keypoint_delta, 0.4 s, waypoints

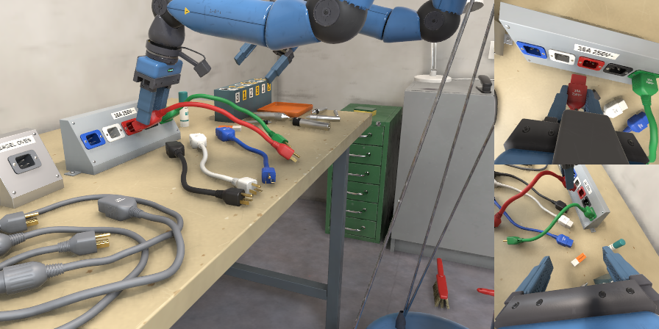R 17 126 1176, -64 69 -35, -73 -39 56, 94. L -205 195 938, -28 95 11, 40 1 92, 34. Camera 291, 0 31 95, 100 1 0

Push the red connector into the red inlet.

R500500500500500500500500500 L480500524509503490514504510
